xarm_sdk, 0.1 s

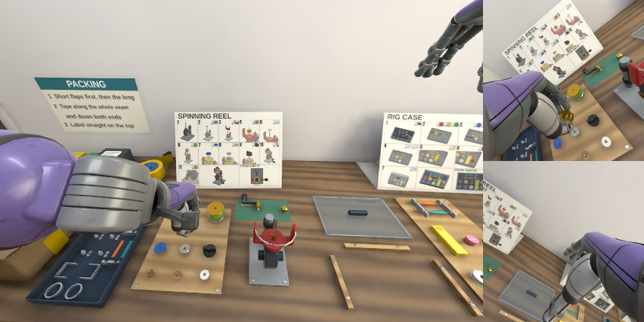R 531 -325 459, 0 0 -100, 100 0 0, 96, tips 15 -12 123, 21 106 124, 4 106 125, -13 107 122. L 422 128 186, 3 -1 -100, -100 4 -3, 18, tips 15 -30 124, 24 -63 125, 6 -64 124, -10 -43 56. Base. Head 3 34. Camera 180 5 516, 82 4 -56, 5 -100 0
right.set_servo_cartesian([530.6, -324.8, 458.5, 179.8, 0.0, 90.0])
right.set_gripper_position(850)
right.move_thumb(15.0, -12.0, 123.1)
right.move_index(21.1, 105.6, 124.2)
right.move_middle(4.0, 106.3, 125.3)
right.move_ring(-12.5, 106.7, 121.6)
left.set_servo_cartesian([421.5, 128.4, 185.7, -178.5, -0.3, -92.5])
left.set_gripper_position(162)
left.move_thumb(15.0, -30.4, 123.6)
left.move_index(23.6, -63.5, 125.1)
left.move_middle(6.4, -64.0, 124.4)
left.move_ring(-10.0, -42.6, 55.9)
base.move(0.0, 0.0, 0.0)
head.move(2.9, 34.4)

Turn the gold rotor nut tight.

right.set_servo_cartesian([530.6, -324.9, 458.3, 179.8, 0.0, 90.0])
left.set_servo_cartesian([421.6, 108.4, 212.7, -178.5, -0.3, -84.0])
left.set_gripper_position(33)
left.move_thumb(15.8, -39.8, 121.1)
left.move_index(22.7, -58.0, 123.6)
left.move_middle(6.3, -60.1, 123.0)
left.move_ring(-10.0, -42.7, 55.9)
base.move(-0.1, 0.1, 0.0)
head.move(2.9, 34.5)
